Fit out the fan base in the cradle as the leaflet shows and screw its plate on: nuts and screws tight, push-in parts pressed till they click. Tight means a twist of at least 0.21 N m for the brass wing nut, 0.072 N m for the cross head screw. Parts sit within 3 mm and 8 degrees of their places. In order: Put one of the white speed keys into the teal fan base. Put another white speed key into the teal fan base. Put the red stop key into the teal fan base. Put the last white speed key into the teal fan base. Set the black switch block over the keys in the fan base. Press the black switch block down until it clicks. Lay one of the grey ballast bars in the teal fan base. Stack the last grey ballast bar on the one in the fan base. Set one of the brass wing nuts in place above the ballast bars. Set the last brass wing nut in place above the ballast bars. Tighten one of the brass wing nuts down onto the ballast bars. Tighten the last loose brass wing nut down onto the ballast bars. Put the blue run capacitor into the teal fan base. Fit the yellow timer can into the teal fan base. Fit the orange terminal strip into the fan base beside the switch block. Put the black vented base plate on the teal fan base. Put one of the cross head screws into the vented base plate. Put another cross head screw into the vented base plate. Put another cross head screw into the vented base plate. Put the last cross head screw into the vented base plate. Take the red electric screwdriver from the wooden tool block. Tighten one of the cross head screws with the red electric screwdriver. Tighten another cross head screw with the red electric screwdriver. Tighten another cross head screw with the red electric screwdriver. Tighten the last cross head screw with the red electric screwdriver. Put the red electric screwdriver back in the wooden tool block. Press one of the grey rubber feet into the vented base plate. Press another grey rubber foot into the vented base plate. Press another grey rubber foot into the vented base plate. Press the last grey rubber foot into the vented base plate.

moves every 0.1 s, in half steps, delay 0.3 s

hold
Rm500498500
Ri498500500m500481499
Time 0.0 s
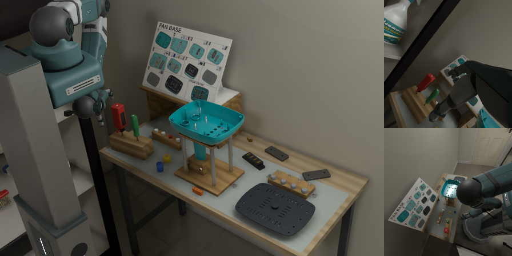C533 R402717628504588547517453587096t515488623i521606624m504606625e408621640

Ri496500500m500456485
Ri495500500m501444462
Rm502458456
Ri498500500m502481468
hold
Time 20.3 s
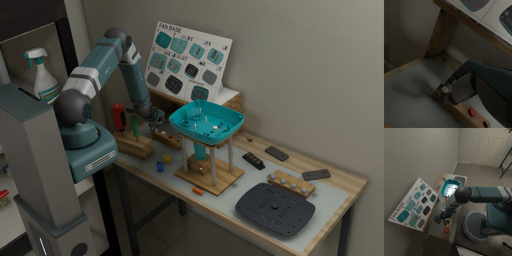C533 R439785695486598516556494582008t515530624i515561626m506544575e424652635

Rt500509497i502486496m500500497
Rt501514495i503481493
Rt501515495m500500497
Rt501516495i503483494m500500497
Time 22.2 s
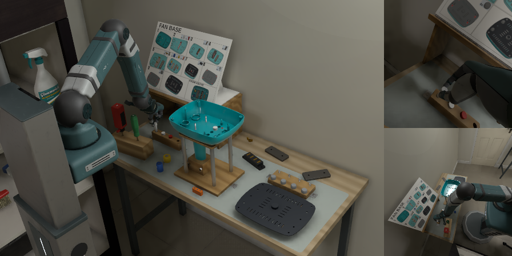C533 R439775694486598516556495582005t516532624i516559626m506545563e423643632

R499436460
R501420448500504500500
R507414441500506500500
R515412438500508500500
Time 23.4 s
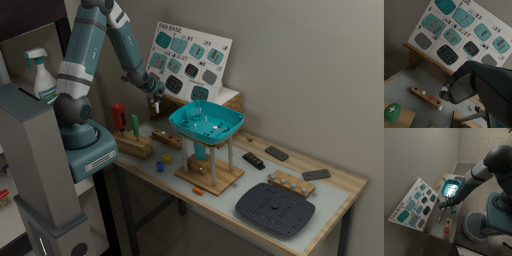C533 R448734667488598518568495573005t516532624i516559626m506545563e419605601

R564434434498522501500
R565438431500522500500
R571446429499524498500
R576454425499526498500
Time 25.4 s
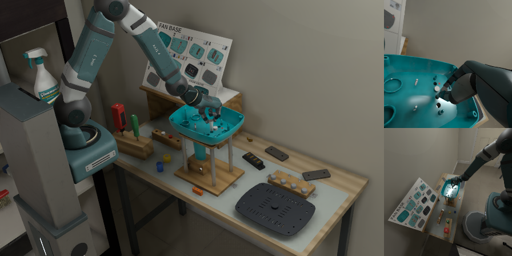C533 R502727615500598521598496519005t516532624i516559626m506545563e435601576

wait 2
R501504502499500503500
R501506504498500505500
R501510502
R500512500
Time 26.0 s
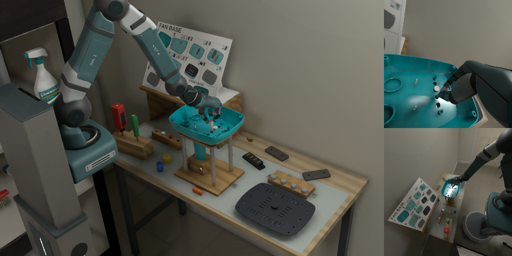C533 R502727615501598521598495519005t516532624i516559626m506545563e435601576

R500510500
R502508499
hold
hold
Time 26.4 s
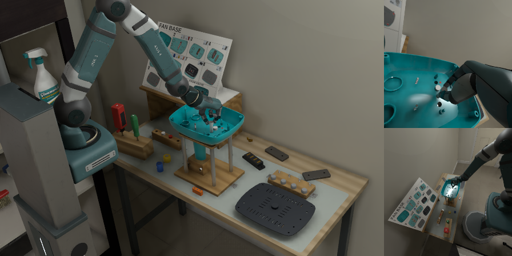C533 R502729615499598520598497519005t516532624i516559626m506545563e437602577

hold
R500514500
R500528500
R500530500
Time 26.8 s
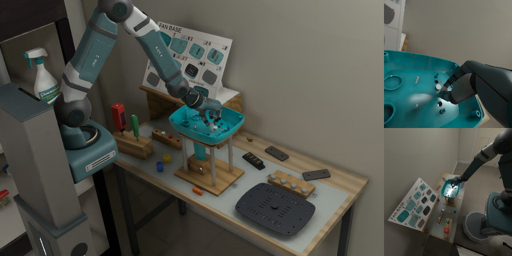C533 R502730615499598520598497519005t516532624i516559626m506545563e438602577

R500520500
R498510501
hold
hold
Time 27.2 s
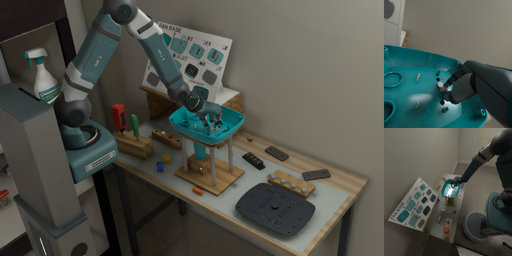C533 R502735615499598520598497519005t516532624i516559626m506545563e441605579

hold
hold
Rt501508498i501492498
Rt500499500i500499500
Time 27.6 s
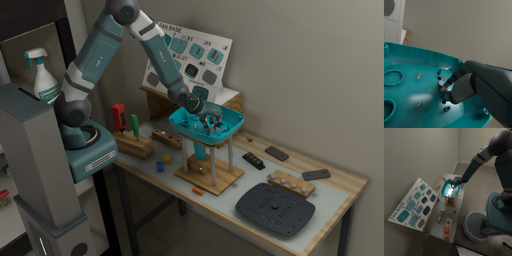C533 R502736615499598520598497519005t516532624i516559626m506545563e442606579

R501496502t500498500i500502500
R501486502t500496500i500504500
R500470500t500493500i500509499m500500502
R499454498m500497504
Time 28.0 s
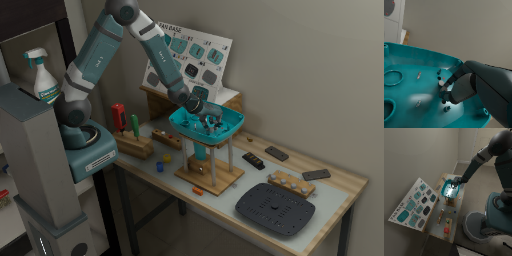C533 R502736615499598520598497519006t516532624i516560626m506545563e442606579

R500448500t499498500i499504500m500499507
R500450500i499501500m500500504
R500470500t500502500m500501506
R500490500m500500505
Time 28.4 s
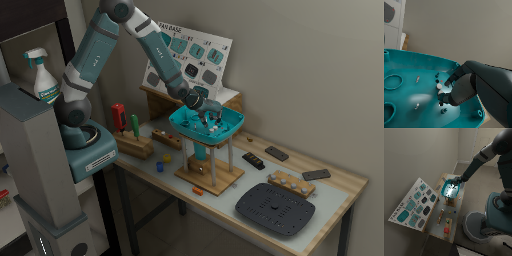C533 R502730615499598520598497519015t516525625i516567625m506544565e437602577

Ri500499500m500500505
hold
R495496504t500494500i500505500
R481480518500494500500t500491500i500508500
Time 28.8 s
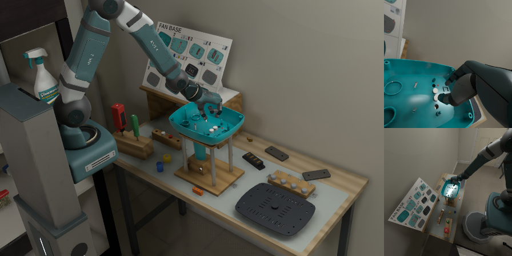C533 R502723615499598520598497519015t515526625i515568626m506543572e432599575

R463464536500488500500
R442466555500482500500
R432476567500478500500
R427492576500476500500
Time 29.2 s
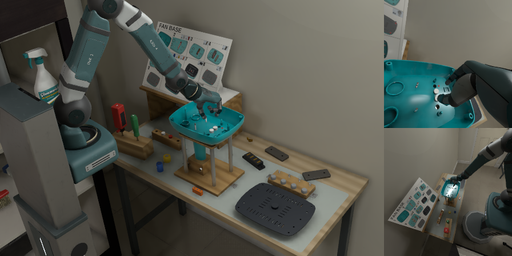C533 R499721618498598520597497522023t515520625i515574626m506543574e428597574

R426502580502474499500
R424508581502474499500
R423512582503474501500
R426522580503476501500
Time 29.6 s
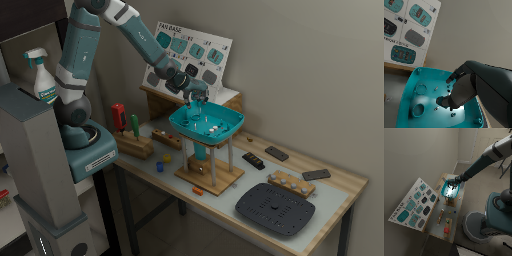C533 R487717629496598520593497536027t515518625i515576626m506543574e422595576

R430534579502476499500
R439552575502478499500
R450568569502482499500
R460582563503486501500
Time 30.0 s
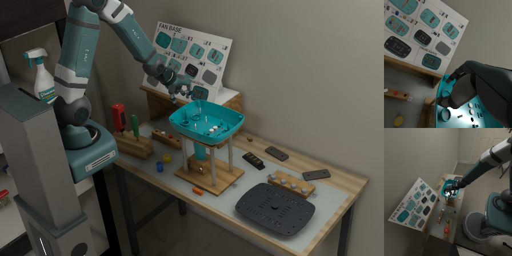C533 R472719645493598519585496552027t515517625i515576626m506543574e420596582

R468590555502488499500
R475594551502490499500
R480596547502490499500
R483598545502492499500
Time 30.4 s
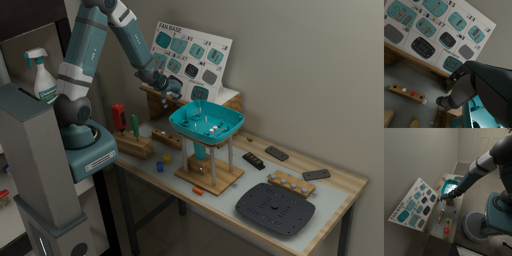C533 R462732659490598519577496563027t515517625i515576626m506543574e424604597

R487598544502494499500
R489598543500494500500
R491596542500494500500
R493586537502494499500
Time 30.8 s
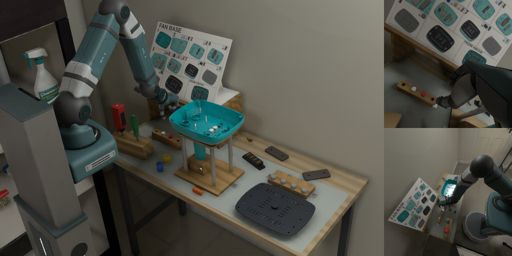C533 R458752669489598518572495569027t515517625i515576626m506543574e430620613

R495570530
R498542518
hold
R499502498500500500500
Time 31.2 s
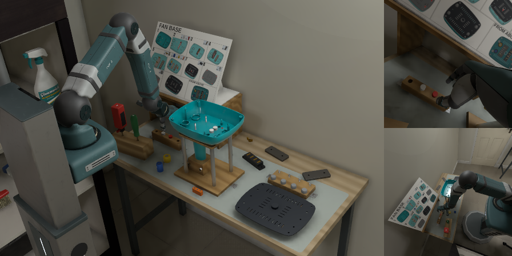C533 R456772678488598518569495572027t515517625i515576626m506543574e433638624

hold
R500500500
hold
hold
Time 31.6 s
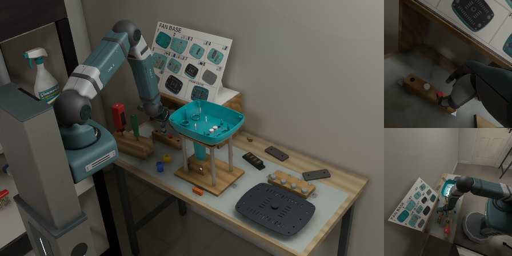C533 R455777680488598518569495573027t515517625i515576626m506543574e434643627

hold
R502514499t500507500i500494500
R502528499
R503532501i500494500
R500526500t500505500i500494500
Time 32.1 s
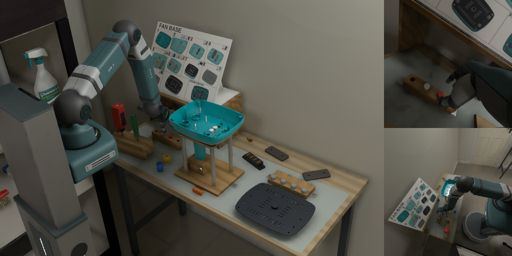C533 R455778680488598518569495573027t515518625i515576626m506543574e434643627

R500518500t500505500i500494500
R500512500i500493500
Rt500505500i500493500
Rt500505500i501493500
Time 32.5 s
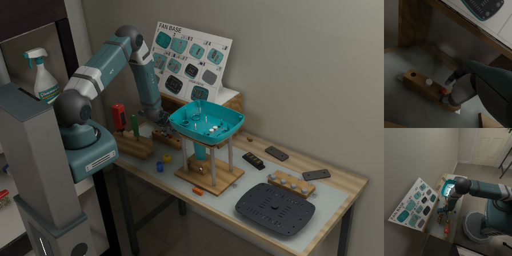C533 R456784680488598518569495573016t515525625i515568626m506543574e435649628

Rt500505500i501493500
Rt499505500i500497500
Rt500505499i500494498
Rt501510496i502488495m500500497
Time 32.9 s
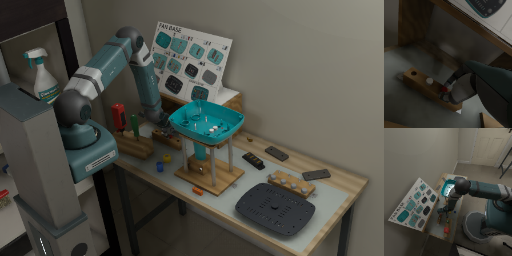C533 R456785680488598518569495573007t515530625i516561626m506543574e435650629

Rt502516494i503483493
Rm500500497
Rt501517495m500500497
Rm500500497
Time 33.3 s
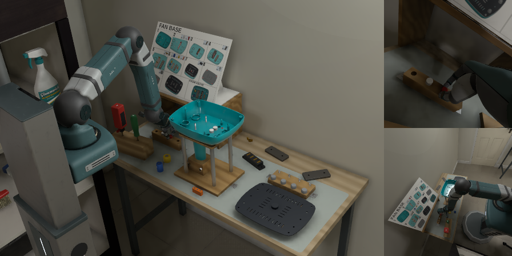C533 R456785680488598518569495573005t515531625i516559626m506544573e435650629

Rm500500497
R500498500t502516495m500500497
R502486499499498498500
R502474499m500500497
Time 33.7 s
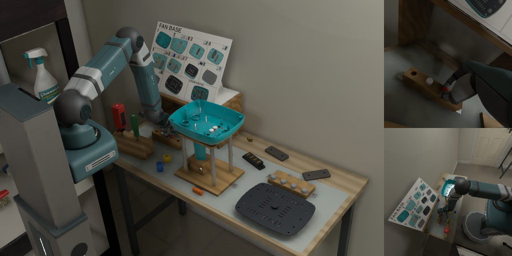C533 R456785680488598518569495573004t515532624i516558625m506544569e435650629

R500466500
R500464500m500500497
R500468500
R500472500
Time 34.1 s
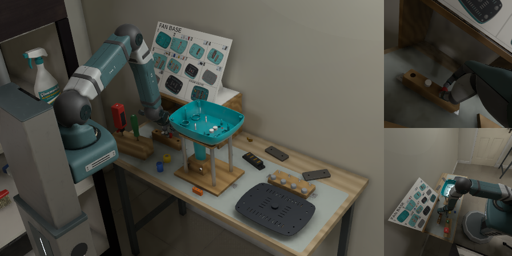C533 R456781680489598518568494573004t515532624i516558625m506544566e435648628

R500478500m500501498
R500482500
R499472492
R498456479500502500500
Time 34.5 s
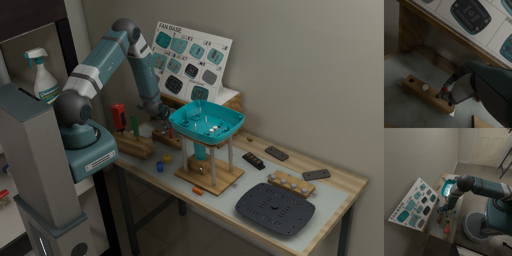C533 R456775680489598518568495573005t515532624i516558625m506544564e433641626

R498432467500504500500
R499414460500504500500
R502404456500506500500
R504402455500506500500
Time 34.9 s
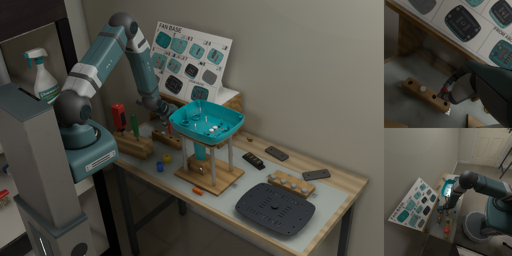C533 R456767677489598518569494572005t515532624i516558625m506545562e433635623

R508402456498506501500
R514402458498508501500
R519402460498510501500
R525402460498510501500
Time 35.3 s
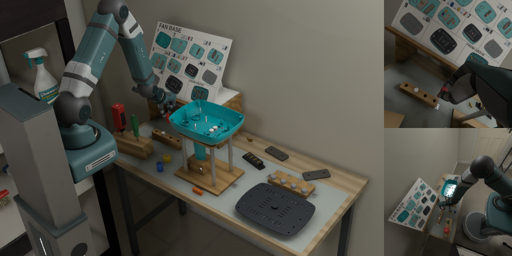C533 R456747668490598519571494570005t515532624i516558625m506545562e429617612

R535406458498512501500
R543412457498514501500
R557420454498516501500
R566430448498520501500
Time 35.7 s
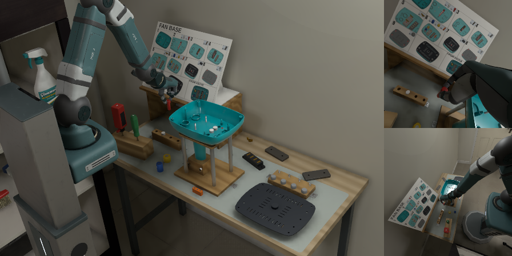C533 R462724658491598519577494564005t515532624i516558625m506545562e420599590

R577442444500522500500
R584454441500522500500
R587470438499524498500
R590482435499524498500
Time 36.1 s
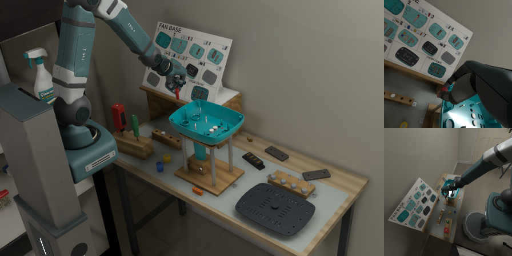C533 R472710649493598520584495554005t515532624i516558625m506545562e416594580

R591494430500524500500
R591508430500524500500
R590526433499522498500
R582546440499518498500
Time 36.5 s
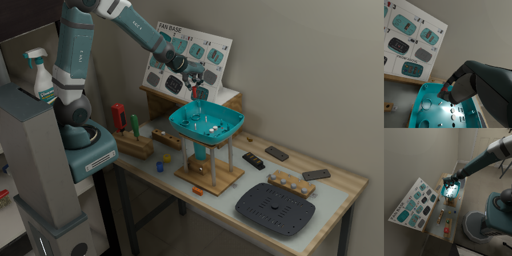C533 R490704637497598521592495539005t515532624i516558625m506545562e416593574

R557572458499512498500
R530590478500506500500
R513584489
R506566493
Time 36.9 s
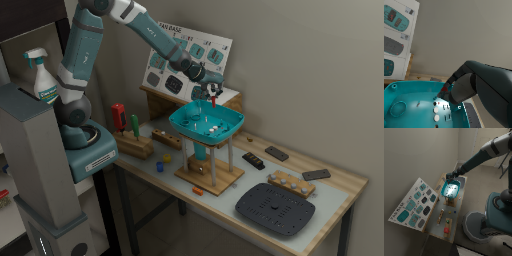C533 R507713624500598521597495524005t515532624i516558625m506545562e429598575

R500538496
hold
hold
R501500497500500500500
